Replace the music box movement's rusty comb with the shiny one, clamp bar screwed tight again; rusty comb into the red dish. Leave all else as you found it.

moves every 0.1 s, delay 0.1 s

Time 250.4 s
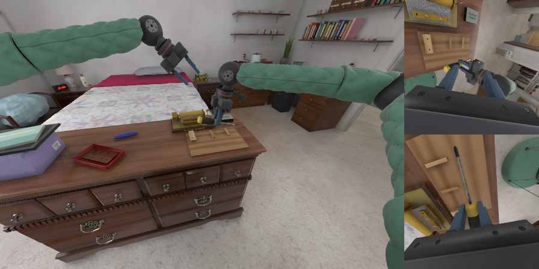C537 R517587386485599498519501402026e643534341 L491540403567574506574433508058e356521324 E494535

R504532490501498490500
R502528494
R500517497
R500507499 L500500499
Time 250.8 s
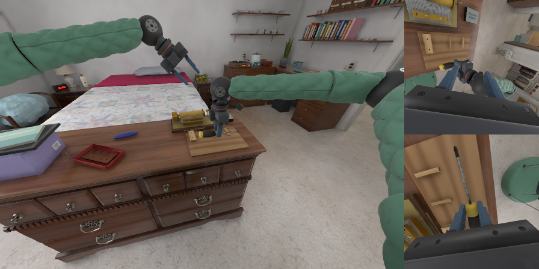C537 R519600381500600500522500402026e639534344 L491540403567574506574433508058e356521324 E494535

hold
hold
hold
R500511499
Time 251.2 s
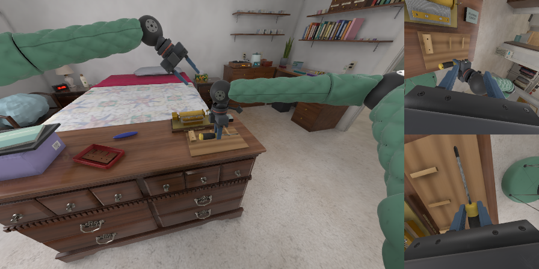C537 R519602381500600500522500402026e639535345 L491540404567574506574433508058e356521324 E494535

R500522499e499508503
R500527499
R500522499
R500518499
